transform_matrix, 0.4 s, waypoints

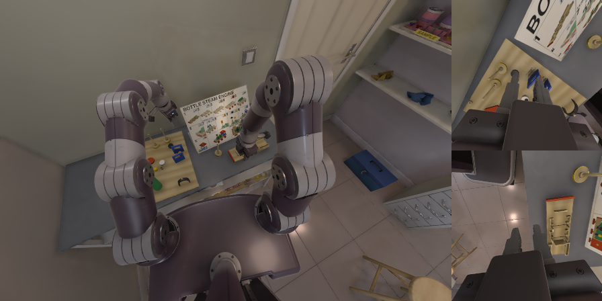R 342 -170 203, 1 0 -100, 95 31 1, 24. L 603 152 232, 14 -6 -99, -80 -59 -7, 28. Base. Camera 10 -13 837, 51 -10 -85, -19 -98 0
right matrix: -0.309 0.951 0.007 0.342 0.951 0.309 -0.005 -0.170 -0.007 0.005 -1.000 0.203; gripper: 0.024
left matrix: 0.578 -0.805 0.137 0.603 -0.805 -0.589 -0.064 0.152 0.132 -0.073 -0.988 0.232; gripper: 0.028
base: 0.000 0.000 0.000

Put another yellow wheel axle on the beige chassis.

right matrix: -0.309 0.951 0.006 0.342 0.951 0.309 -0.006 -0.170 -0.008 0.004 -1.000 0.203
left matrix: 0.809 -0.558 0.185 0.645 -0.552 -0.829 -0.085 0.235 0.200 -0.033 -0.979 0.216
